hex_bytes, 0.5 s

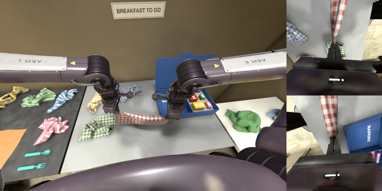R 136 469 228, 0 100 0, 11 0 99, 2. L -143 468 255, 0 100 -1, -10 -1 -100, 2. Base. Head -8 52. Camera 670, 0 79 61, 100 0 0

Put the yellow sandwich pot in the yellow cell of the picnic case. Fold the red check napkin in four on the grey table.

77B93184E7F780BA1FF7A89F476848807813A1DFFF800800800800800
